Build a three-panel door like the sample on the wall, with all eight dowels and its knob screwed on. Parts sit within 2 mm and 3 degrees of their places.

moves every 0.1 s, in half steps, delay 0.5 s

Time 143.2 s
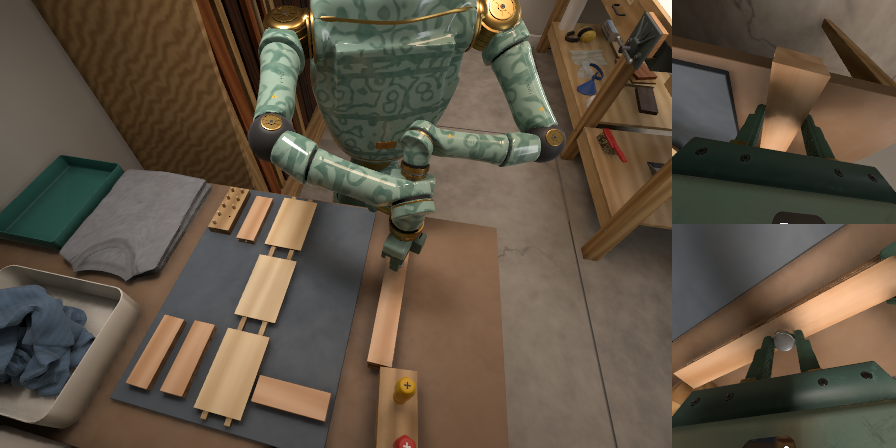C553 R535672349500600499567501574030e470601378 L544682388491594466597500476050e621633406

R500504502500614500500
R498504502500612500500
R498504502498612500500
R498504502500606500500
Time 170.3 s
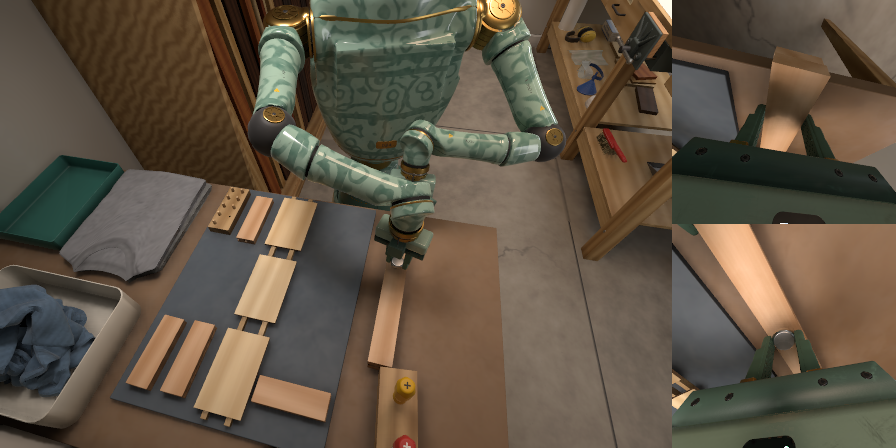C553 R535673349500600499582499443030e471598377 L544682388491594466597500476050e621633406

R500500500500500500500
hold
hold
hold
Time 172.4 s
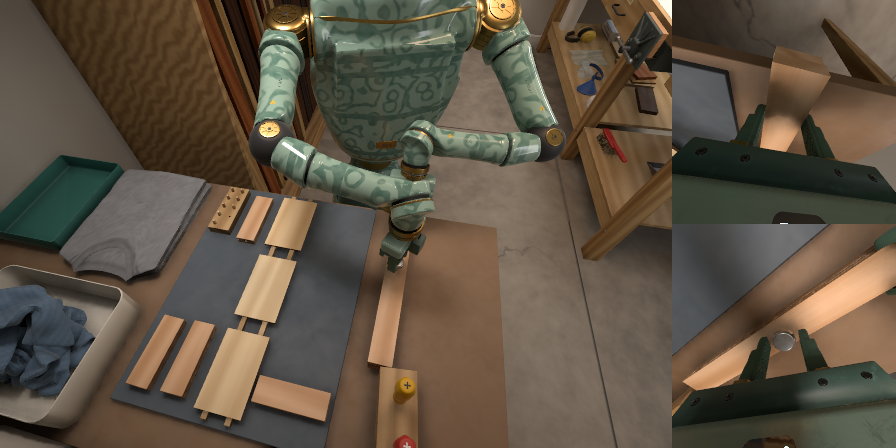C553 R535673349500600500539500592041e469608379 L544682388491594466597500476050e621633406

R500500502500386500500
R500500502500386500500
R500498500500388500500
R500500502500388500500
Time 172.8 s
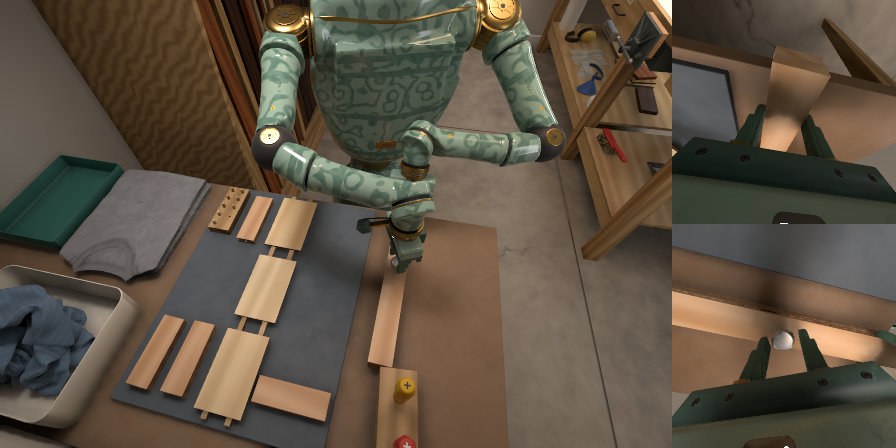C553 R535673349500600500460500592041e470612380 L544682388491594466597500476050e621633406

R500500500500388500500
R500498500500386500500
R500498500500386500500
R500500502500388500500
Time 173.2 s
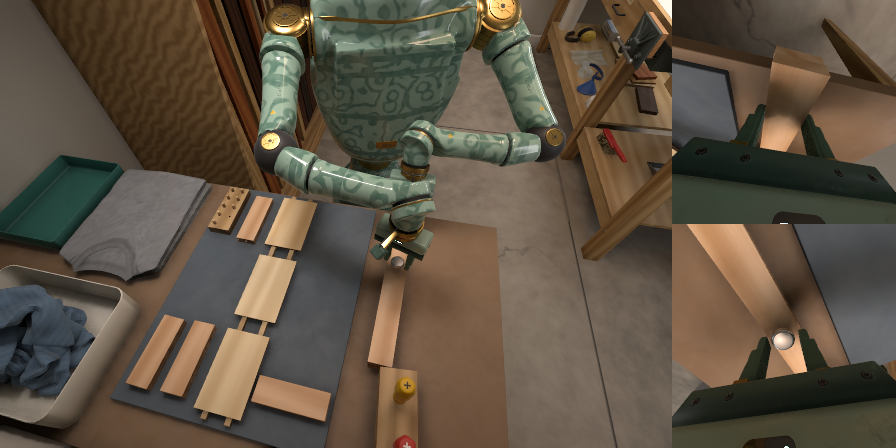C553 R535673349500600500405500532041e470616381 L544682388491594466597500476050e621633406

R500500502500388500500
R500498502500388500500
R500498500500402500460
R500500502500478500500
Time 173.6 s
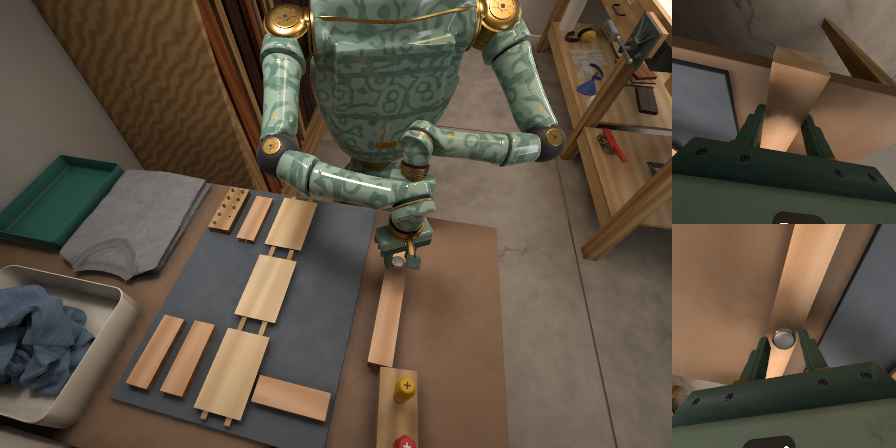C553 R535672349500600500412500453041e470619382 L544682388491594466597500476050e621633406

R500500500500562500500
R502500502500604500500
R500502502498614500500
R500502502498614500500
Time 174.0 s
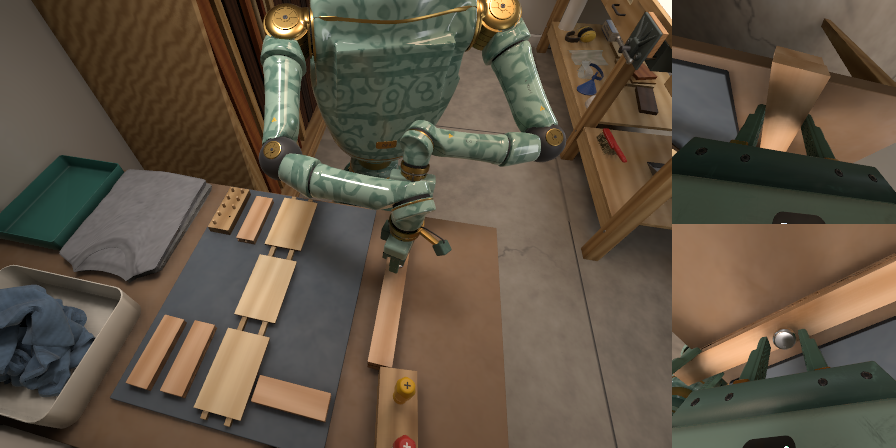C553 R535673349500600500474500404041e471621383 L544682388491594466597500476050e621633406

R500504502500612500500
R500504502500612500500
R500504502500614500500
R498506502500614500500
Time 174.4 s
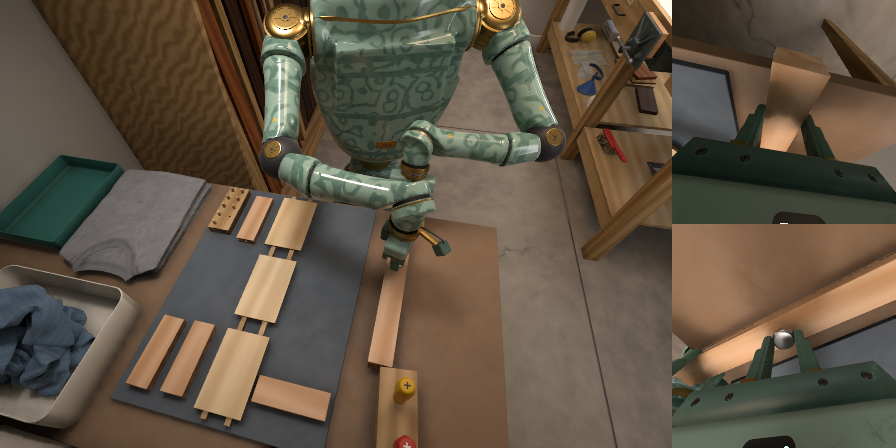C553 R535673349500600500437500422030e470619383 L544682388491594466597500476050e621633406

R498506502500614500500
R498508502500612500500
R498508502500612502500
R498508502502612502500
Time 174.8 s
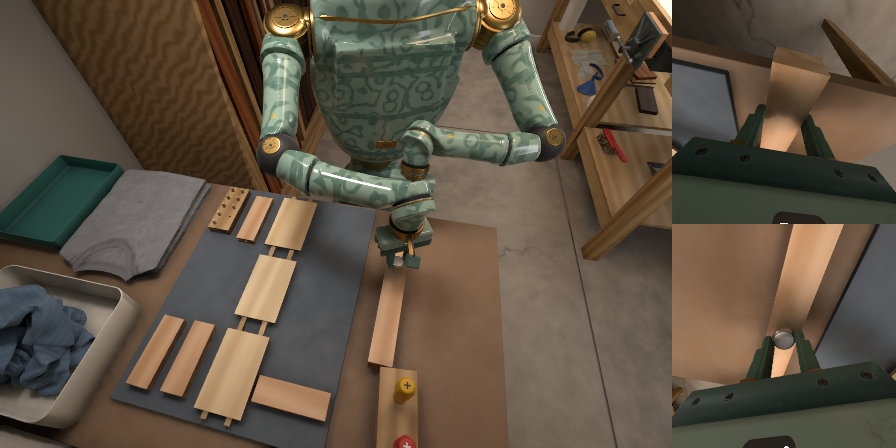C553 R535673349500600499400500493030e470616382 L544682388491594466597500476050e621633406

R498508502502614500500
R498508502500614500500
R498508502500614500500
R498508502500612500500
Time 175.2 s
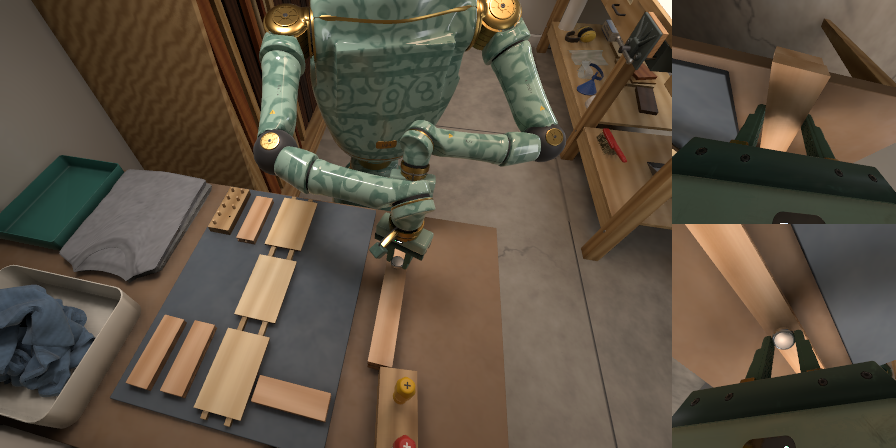C553 R535673349501600499427501569030e470613380 L544682388491594466597500476050e621633406

R498508504500612500500
R498508504500612500500
R498508504502614500500
R498508504502614500500
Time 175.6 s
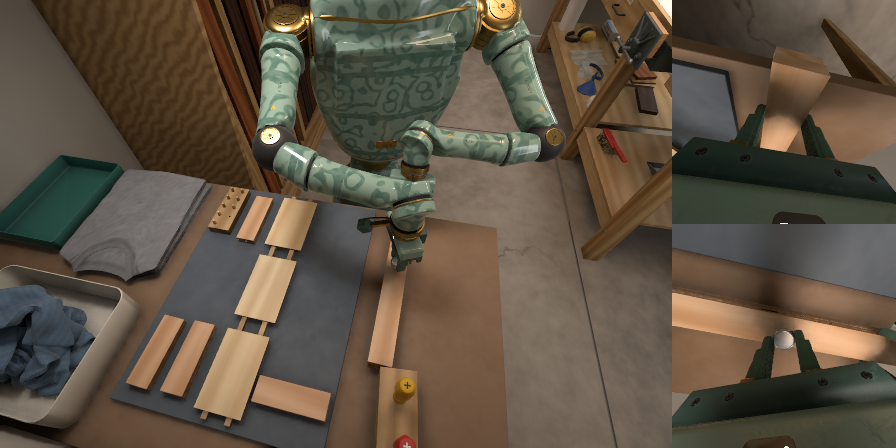C553 R535673349500600499501501600030e470610380 L544682388491594466597500476050e621633406

R498508504500614500500
R498508504500612500500
R498508504500612500500
R498508504502612500500
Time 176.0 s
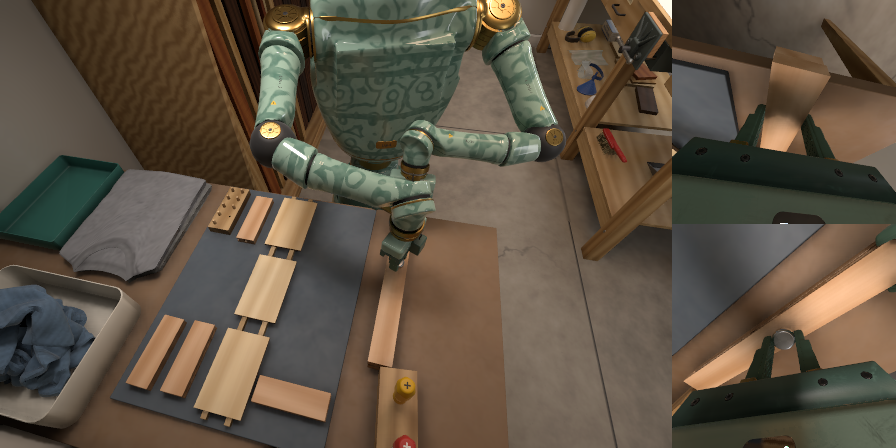C553 R535673349500600499574501567030e470606379 L544682388491594466597500475050e621633406

R500508504502612500500
R500508504500614500500
R500506504500606500500
R500506504500568500500
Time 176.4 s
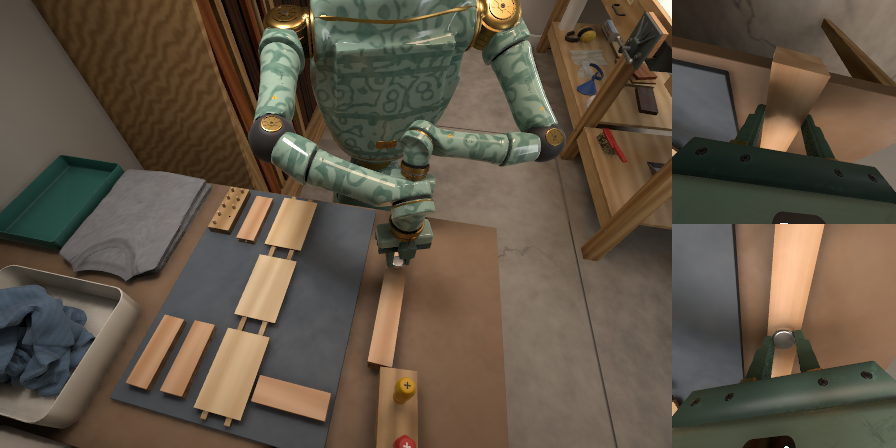C553 R535673349500600499600500491029e470602378 L544682388491594466597500476050e621633406

hold
hold
hold
R500500500500500500500
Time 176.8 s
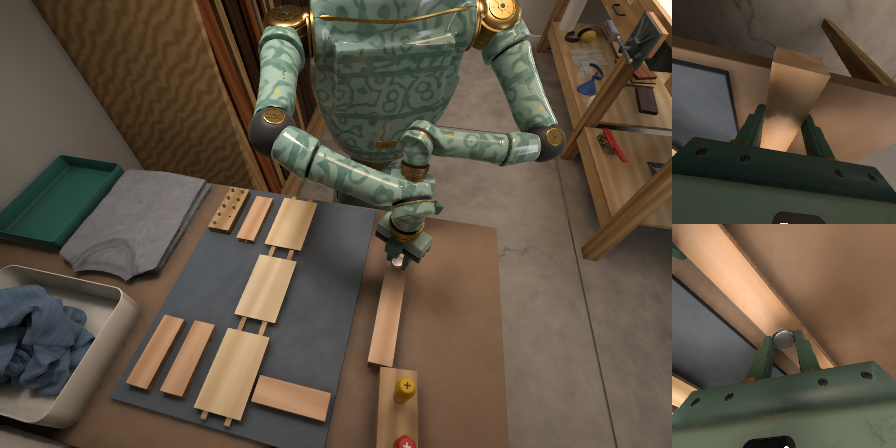C553 R535673349500600499562500421030e471598377 L544682388491594466597500476050e621633406

hold
hold
hold
R500502502500452500511
R500506504500406500500
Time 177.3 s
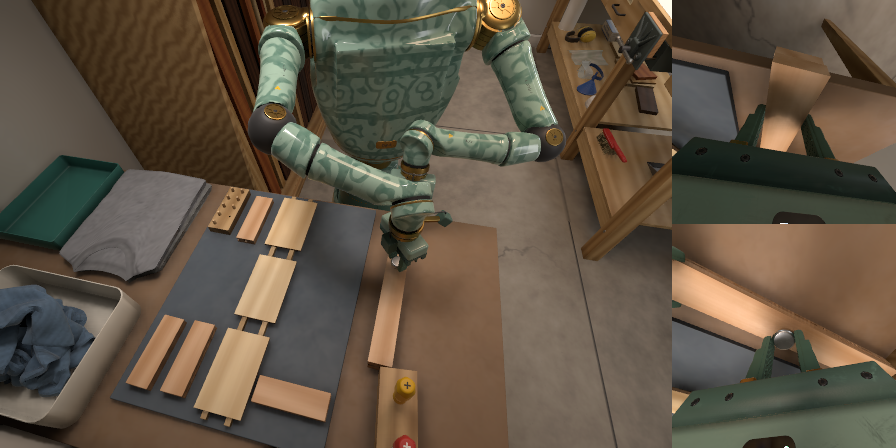C553 R535673349500600499544499410029e471597377 L544682388491594466597500476050e621633406

R500506504500388500500
R500500500500388500500
R500498500500386500500
R500496500500386500500
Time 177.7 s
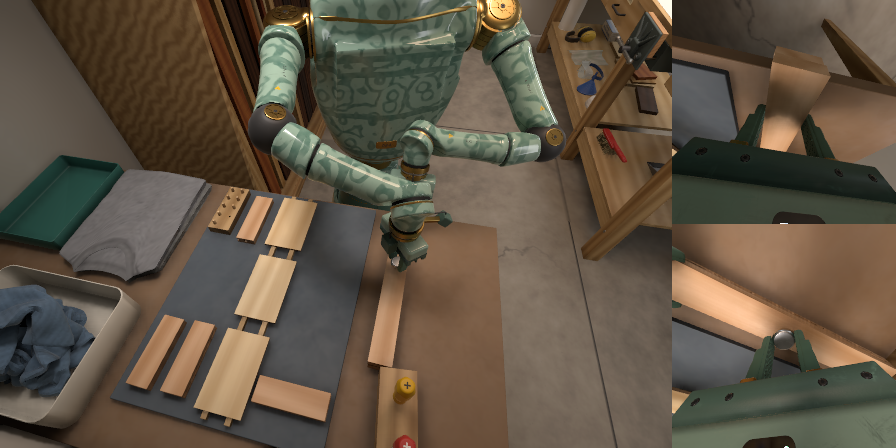C553 R535673349500600500547500412030e471598377 L544682388491594466597500476050e621633406

R500498502500388502500
R500498502500388502500
R500498502500386500500
R500496500502386500500
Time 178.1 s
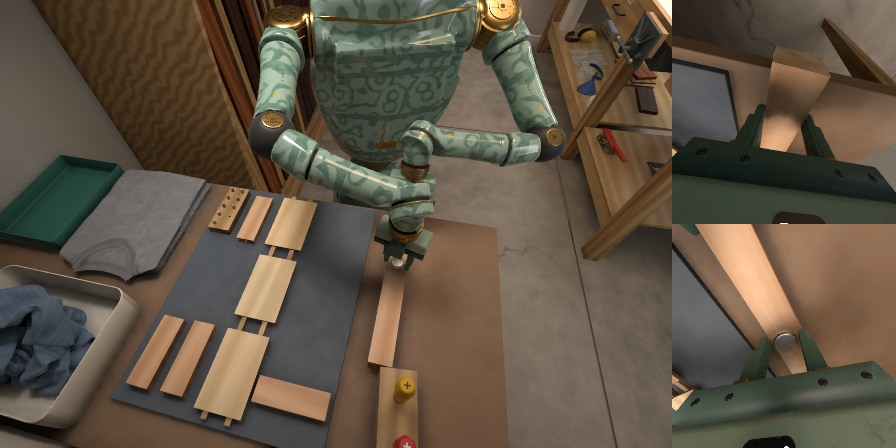C553 R535673349500600500596500472041e470603378 L544682388491594466597500476050e621633406

R500498500502388500500
R500498502500388500500
R500500502500388500500
R500500500500386500500
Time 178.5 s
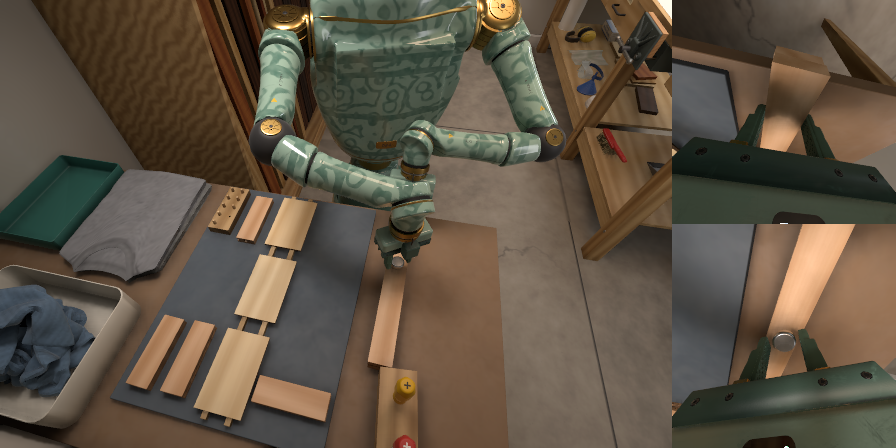C553 R535673349500600500585500552041e469607379 L544682388491594466597500476050e621633406

R500500500500386500500
R500498502500388500500
R500498502500388500500
R502500502500386500500
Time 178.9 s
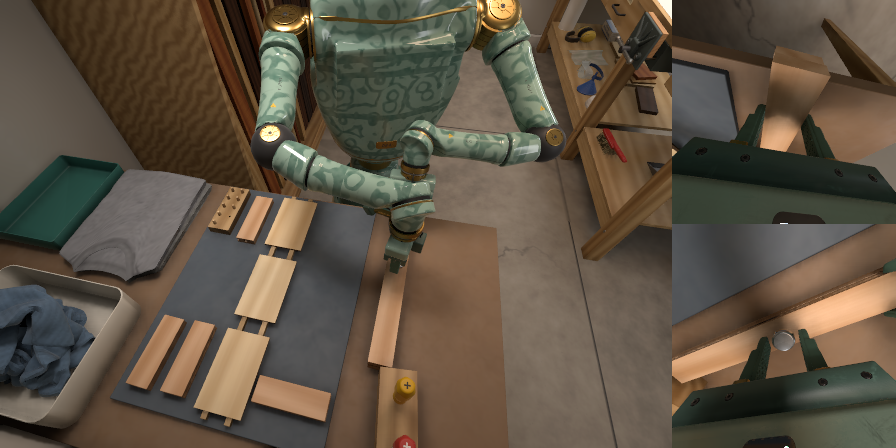C553 R535673349500600500520500598041e469611380 L544682388491594466597500476050e621633406

R502500500500386500500
R500500500500388500500
R498498500500388500500
R500500502500386500500
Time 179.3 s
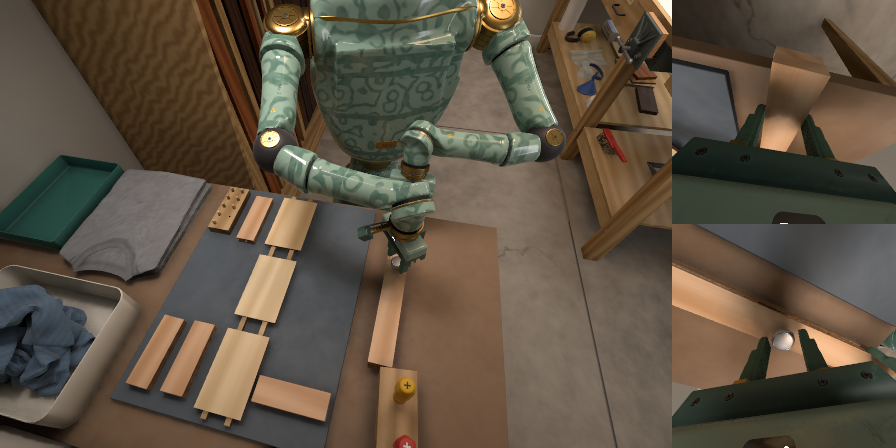C553 R535673349500600500442500581041e470614381 L544682388491594466597500476050e621633406

R500500502500386500500
R500500502500388500500
R500498500500388500500
R500498500500388500500
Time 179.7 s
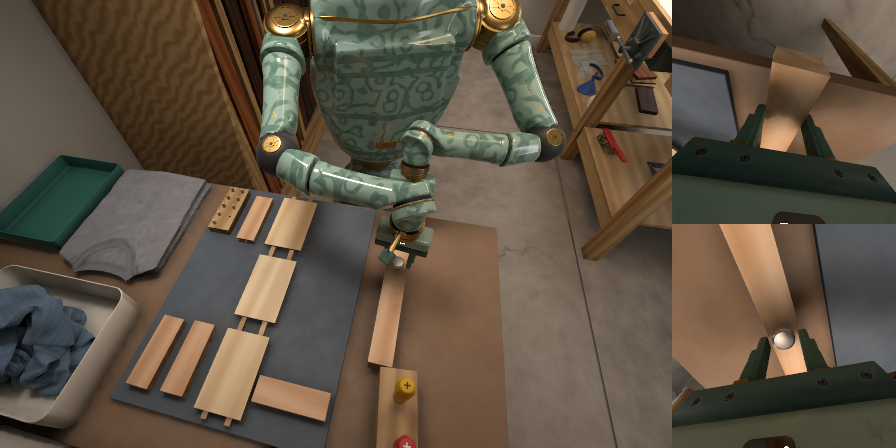C553 R535673349500600500401500513041e470617382 L544682388491594466597500476050e621633406

R500498500500386500500
R502500502500400500460
R500500502500478500500
R500500502500562500500
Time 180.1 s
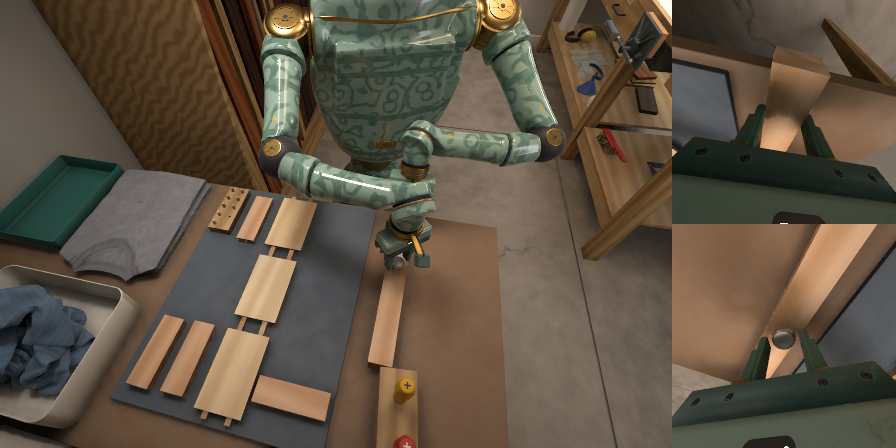C553 R535673349500600500423500436041e471620383 L544682388491594466597500476050e621633406

R500502502500606500500
R500502502500614500500
R500502502498614500500
R500504502498614500500
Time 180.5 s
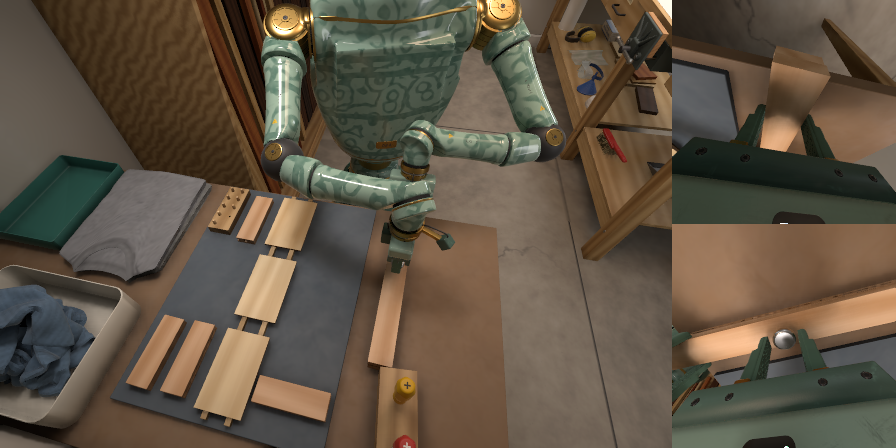C553 R535673349500600499484499401030e471622384 L544682388491594466597500476050e621633406

R500504502500614500500
R500506502500614500500
R500506502500612500500
R498508502500612500500
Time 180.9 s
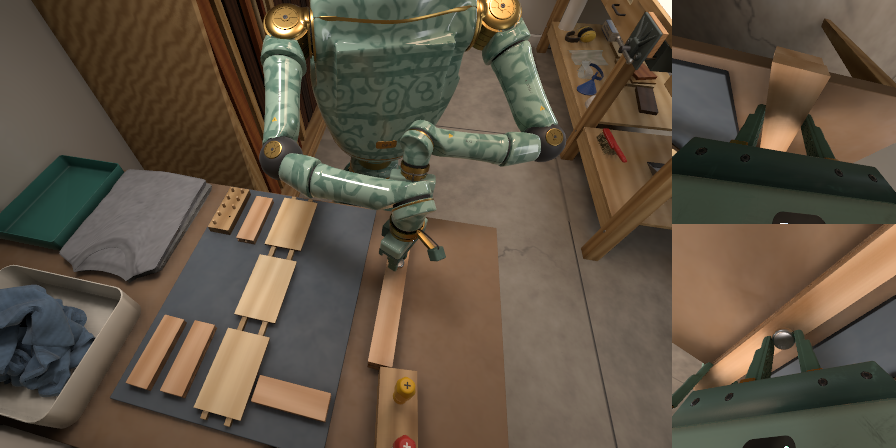C553 R535673349500600500422500437030e471619383 L544682388491594466597500476050e621633406

R498508502500614500500
R498508502500614500500
R498508502500614500500
R498506502500614500500
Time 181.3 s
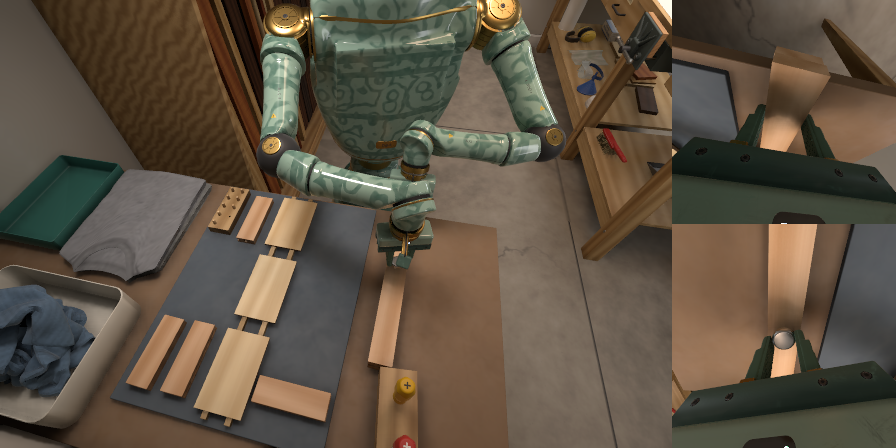C553 R535673349500600499401500514030e470616382 L544682388491594466597500476049e621633406

R498506502502614500500
R498506502502614500500
R498506502500612500500
R498506504500612500500
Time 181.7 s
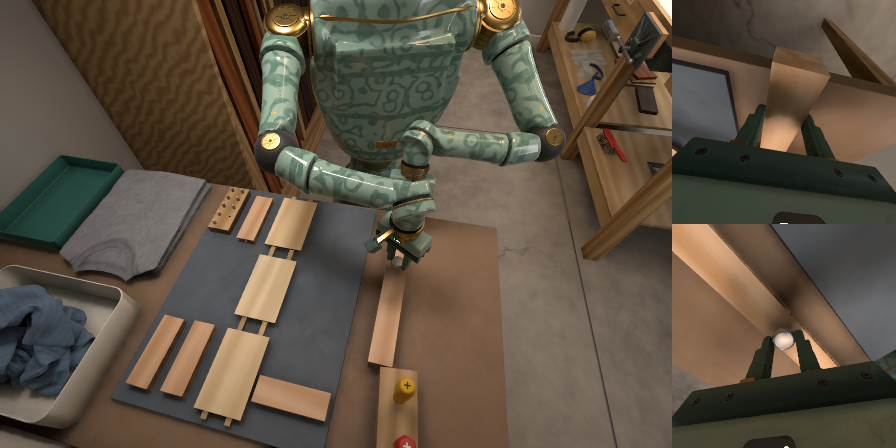C553 R535673349500600499443501582030e470613381 L544682388491594466597500476050e621633406

R498506504500614500500
R498506504502614500500
R498506504502614500500
R498506504500614500500
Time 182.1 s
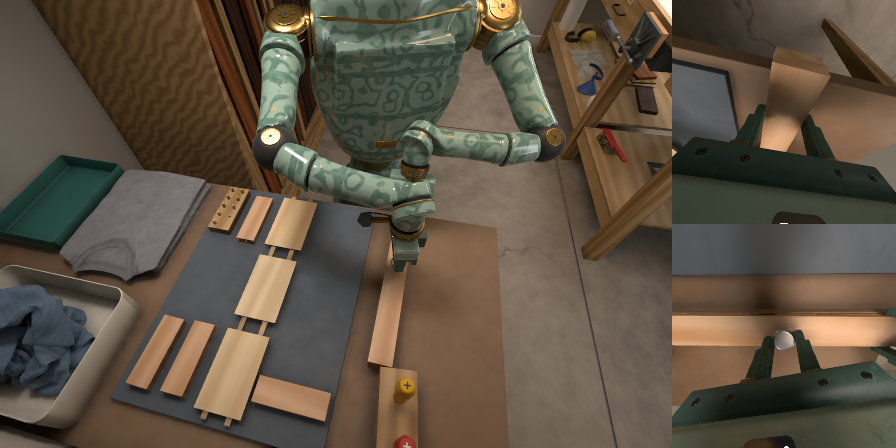C553 R535673349500600500521500598030e470610380 L544682388491594466597500476050e621633406

R498506504500614500500
R498506504500614500500
R498506504500612500500
R500506504500612500500
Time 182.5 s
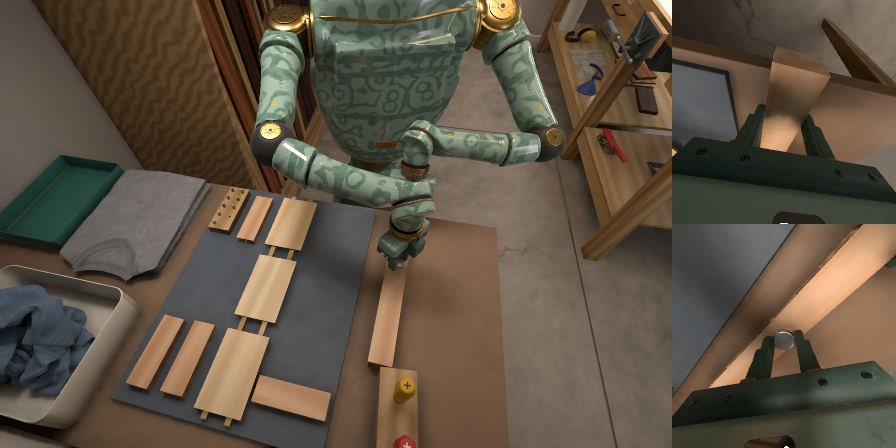C553 R535673349500600499586500551030e470606379 L544682388491594466597500475050e621633406

R500506504500614500500
R500506504500608500500
R500506504500568500500
hold
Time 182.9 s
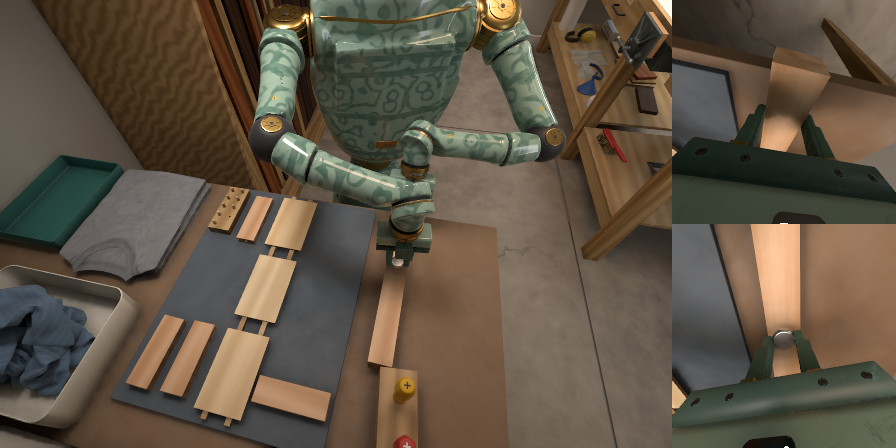C553 R535673349500600499596500471030e470602378 L544682388491594466597500475049e621633406

hold
hold
R500500500500500500500
hold
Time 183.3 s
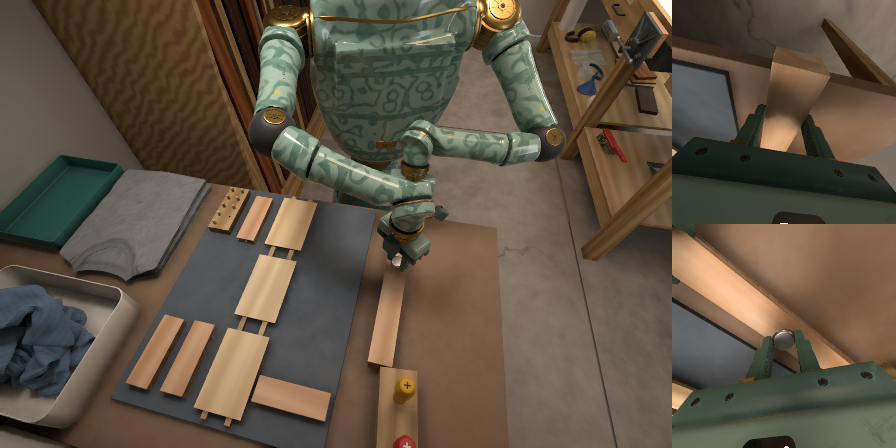C553 R535673349500600499549500413030e471599378 L544682388491594466597500476049e621633406

hold
hold
R500502502500454500510
R500504504502408500500
R500504504502386500500
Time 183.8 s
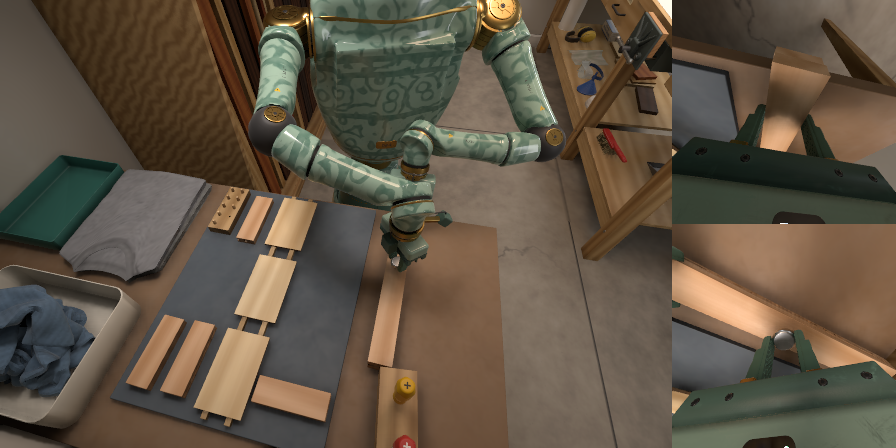C553 R535673349500600500544500410030e471598377 L544682388491594466597500476050e621633406

R500500502500386500500
R500498500500386500500
R498498500500388500500
R500498500500388500500
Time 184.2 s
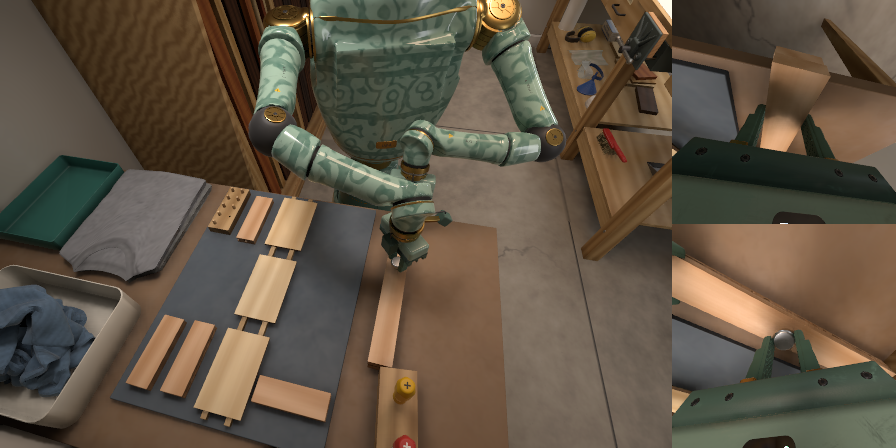C553 R535673349500600500562500422040e471601378 L544682388491594466597500476050e621633406

R500498500500386500500
R500496502502386500500
R500498502502388500500
R500498500500388500500
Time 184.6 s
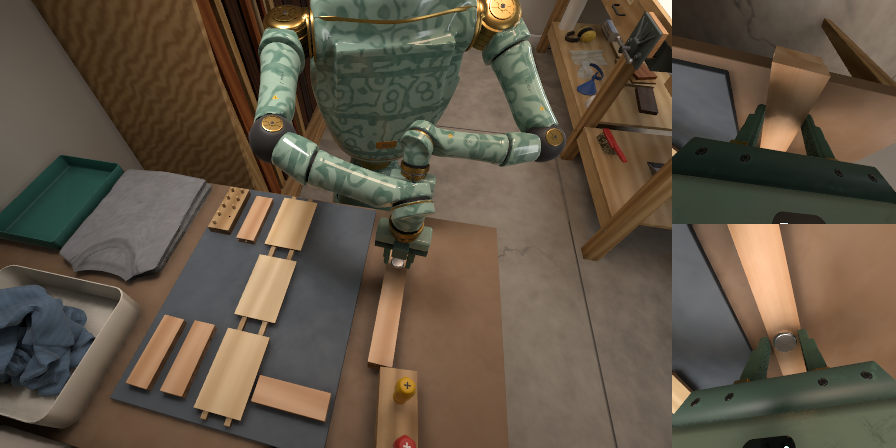C553 R535674349500600500599500483040e470604378 L544682388491594466597500476049e621633406

R502500500500388500500
R500498500500386500500
R500500502500386500500
R500500502500388500500
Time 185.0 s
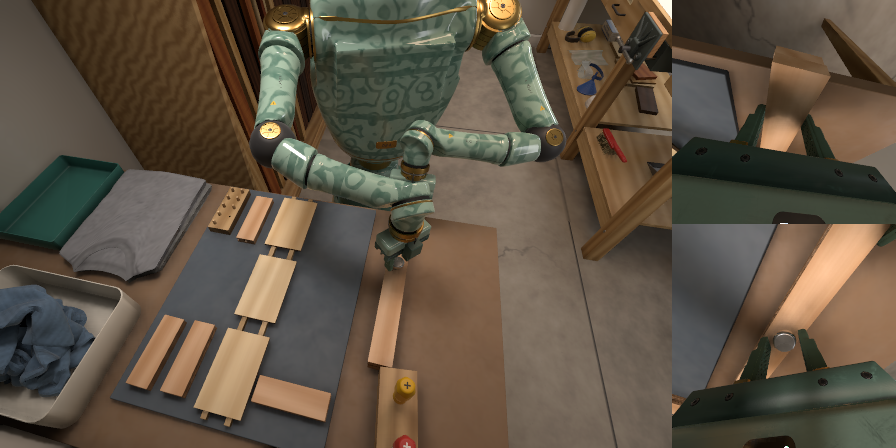C553 R535673349500600500573500569040e469609379 L544682388491594466597500476049e621633406

R500500502500388500500
R500498500500388500500
R500498500500386500500
R500500502500388500500
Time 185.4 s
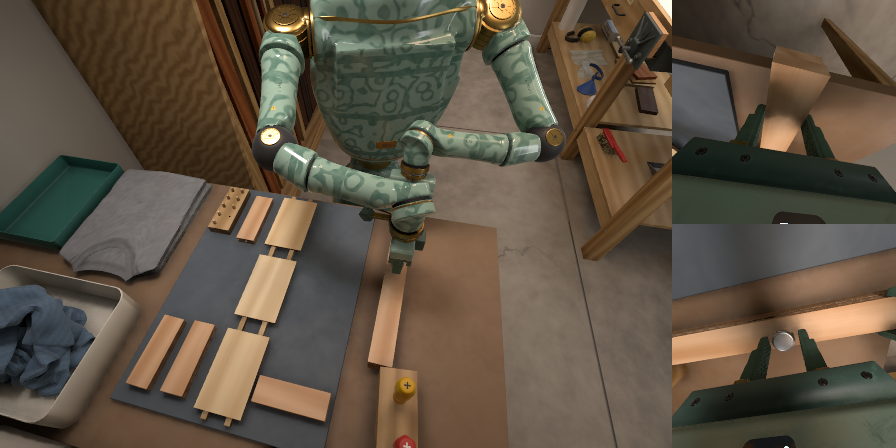C553 R535673349500600500499500600040e469612380 L544682388491594466597500476049e621633406

R500500502500388500500
R500500502500388500500
R500500500500386500500
R500498500500386500500
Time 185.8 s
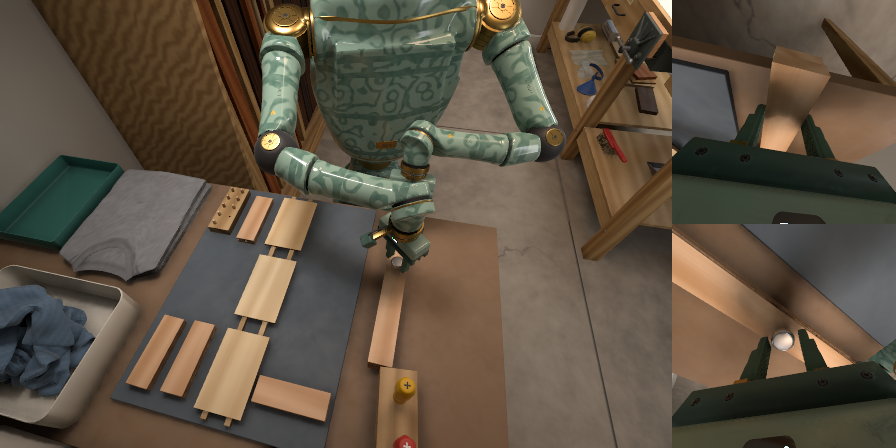C553 R535673349500600500426500568040e470616381 L544682388491594466597500476049e621633406

R500498502500388500500
R502498502500388500500
R502500500500386500500
R500500500500386500500
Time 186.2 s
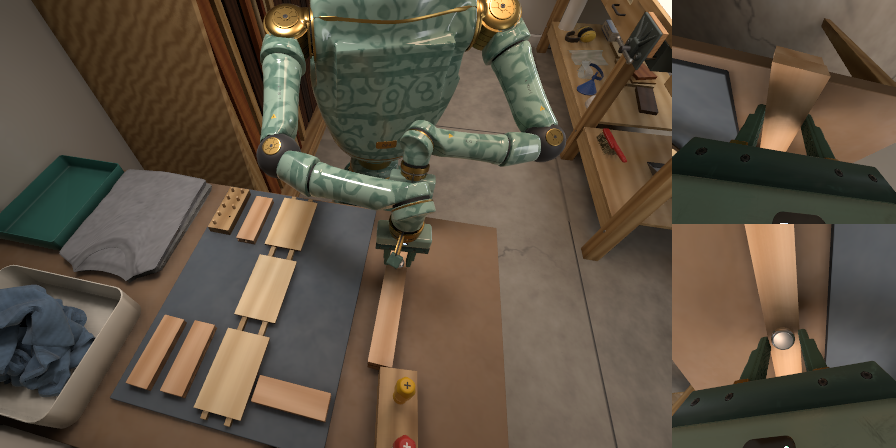C553 R535673349500600500400500492040e471619382 L544682388491594466597500476049e621633406

R500498502500402500460
R500500502500478500500
R502500502500562498500
R500502502500606498500
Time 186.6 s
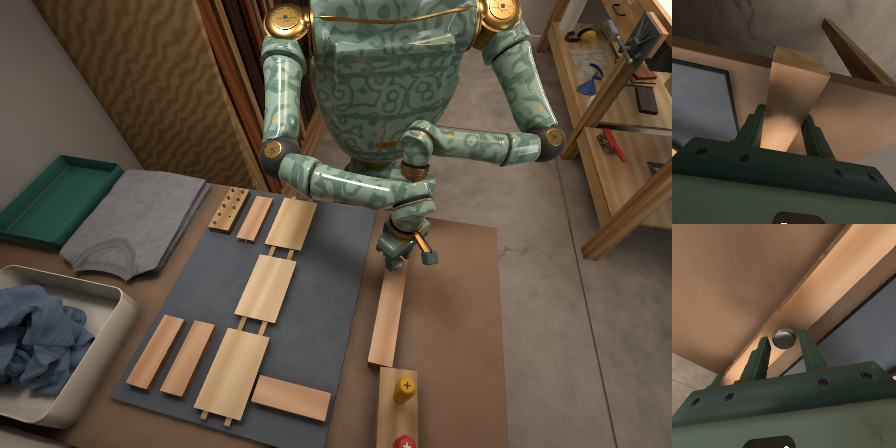C553 R535673349500600500438500422040e471622383 L544682388491594466597500476049e621633406

R500502502500614500500
R500502502500614500500
R500504502500614500500
R500504502500612500500
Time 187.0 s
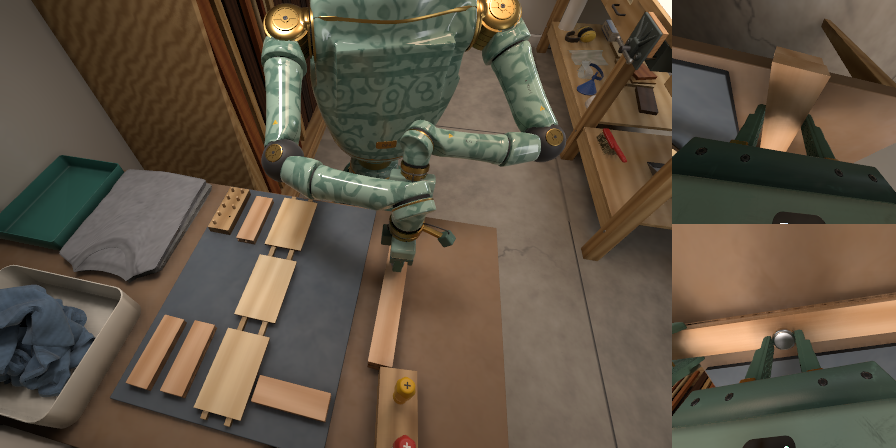C553 R535673349500600500473500404030e471622384 L544682388491594466597500476050e621633406

R500506502500612500500
R500506500500614500500
R498506502500614500500
R498508502500614500500
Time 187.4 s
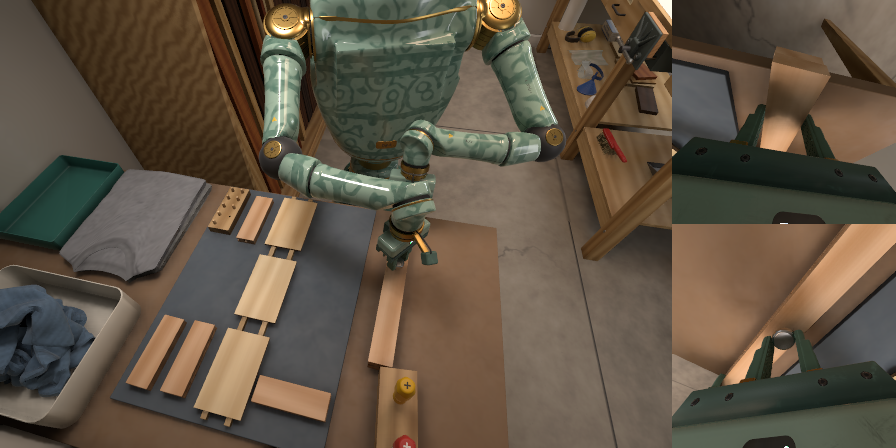C553 R535673349500600500411500455030e470619383 L544682388491594466597500476049e621633406

R498508502500614500500
R498508502500612502500
R498510502500614500500
R498510502500614500500
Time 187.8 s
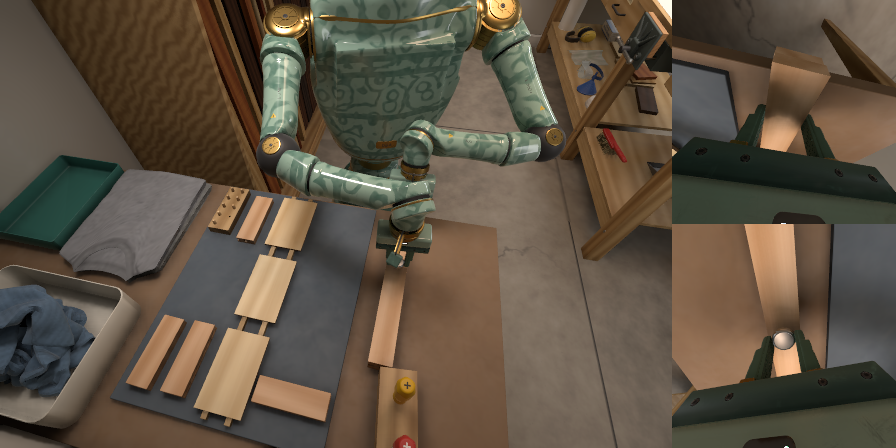C553 R535673349500600500406500534030e470616382 L544682388491594466597500476049e621633406

R498508502502612500500
R498508502502612500500
R498508502500612500500
R498508504500614500500
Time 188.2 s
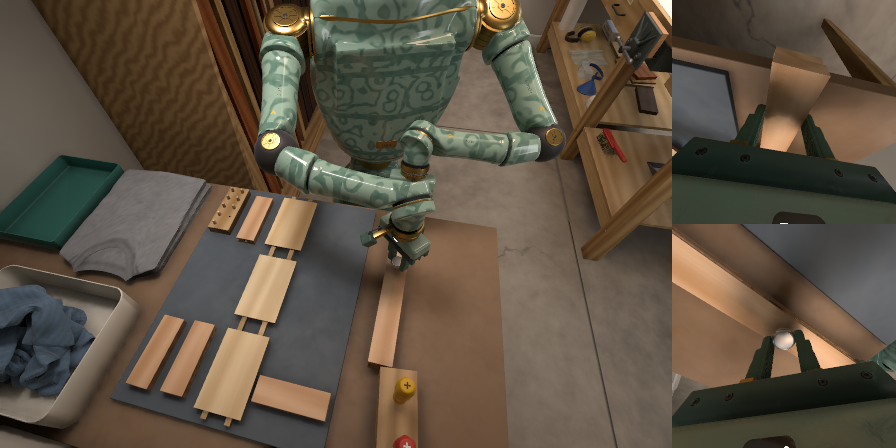C553 R535673349500600499461501592030e470613381 L544682388491594466597500476050e621633406

R498506504500614500500
R498506504500614500500
R498506504500614500500
R498506504500612500500
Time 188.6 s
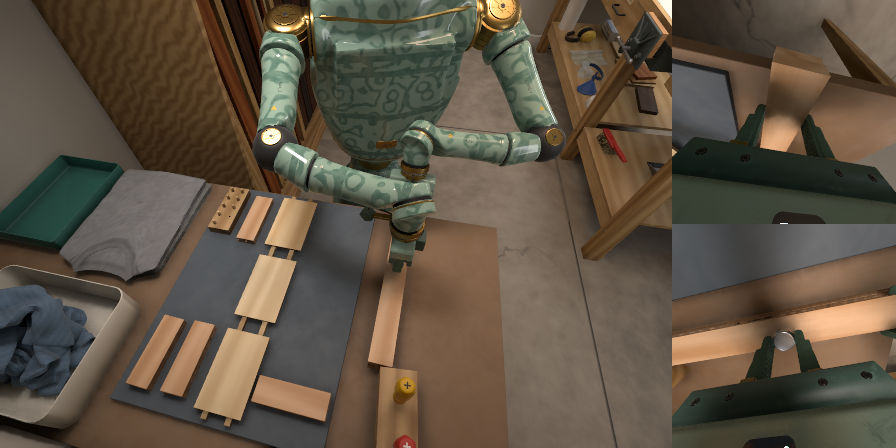C553 R535673349500600499541501591030e470610380 L544682388491594466597500476049e621633406

R498506504500614500500
R498506504500614500500
R498506504500612500500
R498506504500612500500
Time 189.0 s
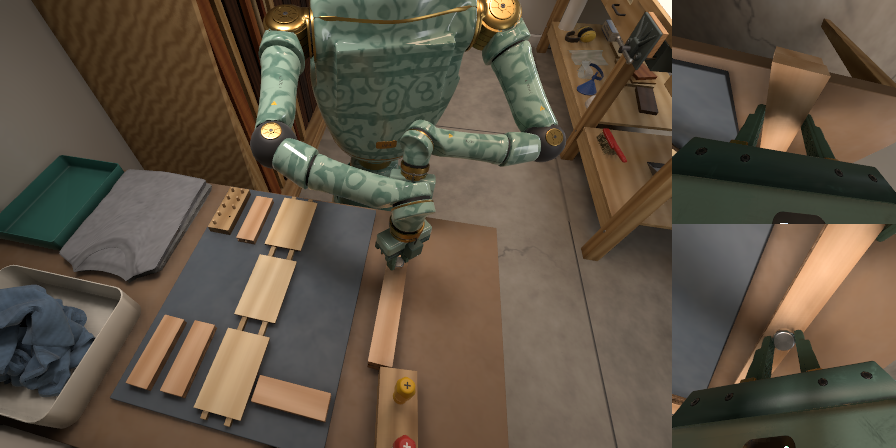C553 R535673349500600499595500532030e470606379 L544682388491594466597500476050e621633406

R498506502500606500500
R500506502500568500500
hold
R500506502500504500500
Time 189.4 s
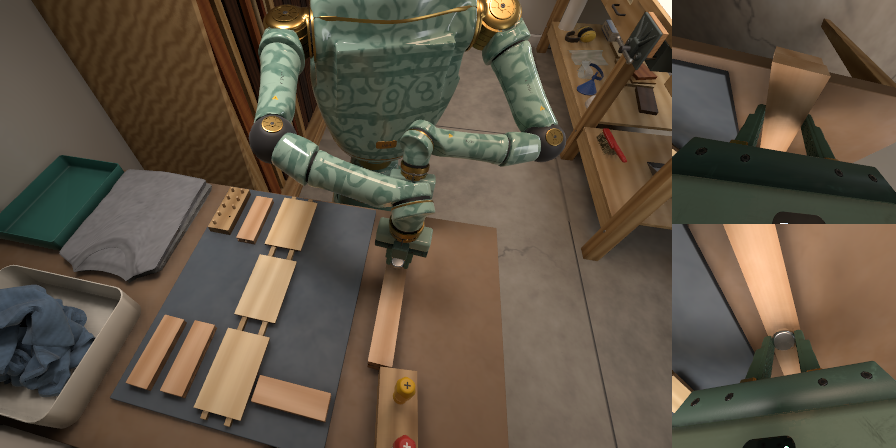C553 R535673349500600499588500452030e470602378 L544682388491594466597500476050e621633406

hold
hold
R500500500500500500500
hold
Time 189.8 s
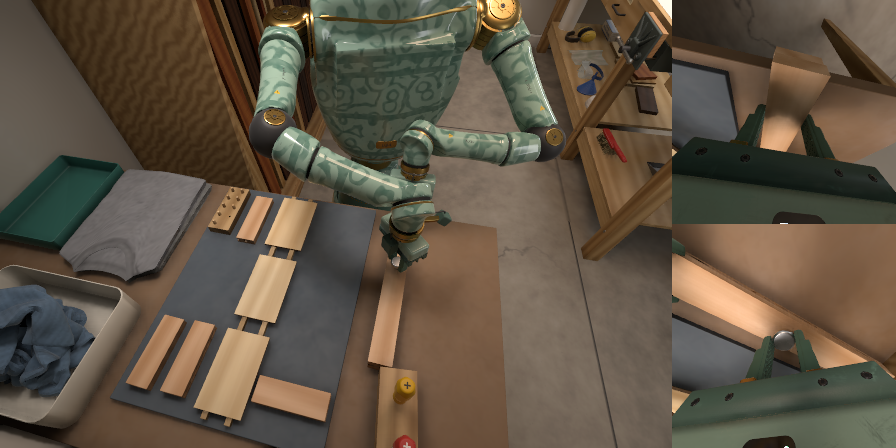C553 R535674349500600499545500411030e471600378 L544682388491594466597500476049e621633406

hold
hold
R500502502500452500510
R500506504500406500500
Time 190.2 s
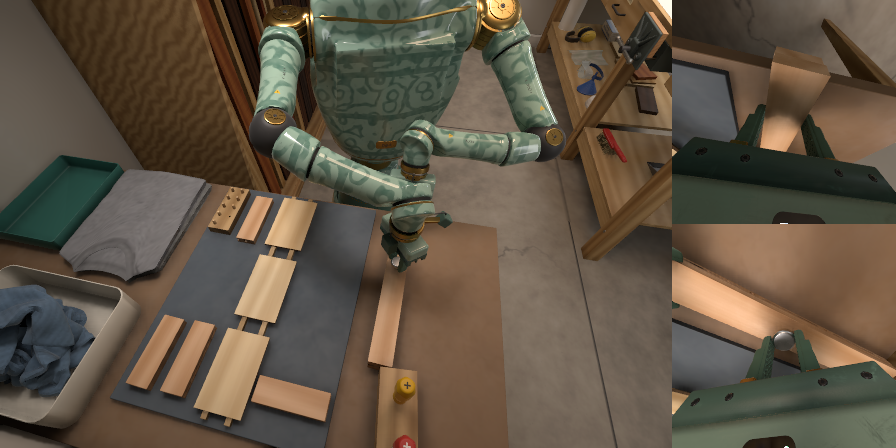C553 R535673349500600500544500410030e471600378 L544682388491594466597500476049e621633406

R500504504502388500500
R498500500502388500500
R498498500500386500500
R500498500500386500500
R500496502500388500500
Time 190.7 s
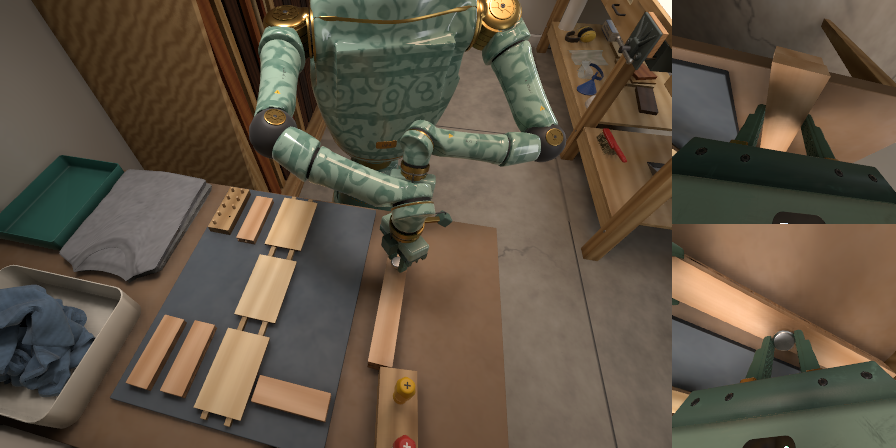C553 R535674349500600500563500422040e471602378 L544682388491594466597500476050e621633406

R500496502500388500500
R500498502500388500500
R502498500502386500500
R500498500502386502500
